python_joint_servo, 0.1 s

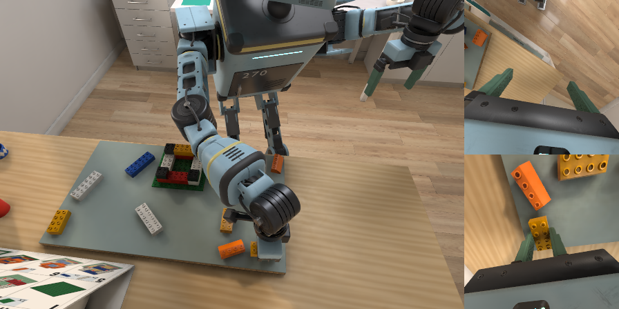R joints 117 15 -76 41 77 -94 -49, 697 -204 52, 1 0 -100, -96 28 -1, 30. L joints 150 44 -86 106 117 -106 66, 448 206 279, 0 0 -100, 0 100 0, 110. Torso joints 334. Base. Camera 889 -331 683, -61 15 -77, 24 97 0
right.servo_j([2.041, 0.254, -1.332, 0.715, 1.343, -1.642, -0.848])
right.gripper.move(0.030)
left.servo_j([2.621, 0.767, -1.510, 1.843, 2.034, -1.849, 1.154])
left.gripper.move(0.110)
torso.move(0.334)
base.move(0.000, 0.000, 0.000)

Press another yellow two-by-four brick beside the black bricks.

right.servo_j([2.050, 0.368, -1.305, 0.919, 1.360, -1.710, -0.764])
right.gripper.move(0.021)
left.servo_j([2.621, 0.765, -1.510, 1.843, 2.035, -1.849, 1.156])
